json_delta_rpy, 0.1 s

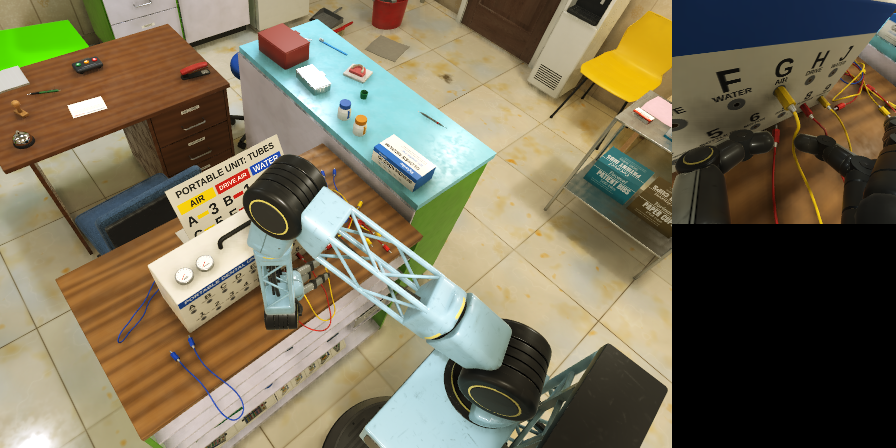R 673 -11 80, 57 -55 -60, -59 -79 16, 24, tips 0 -24 158, 30 124 157, 0 22 160, -30 124 157. Base. Camera 147 449 1303, 36 -47 -80, -70 -71 9

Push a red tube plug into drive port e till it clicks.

{"arm": {"position": {"x": 0.5, "y": -0.5, "z": -8.3}}}
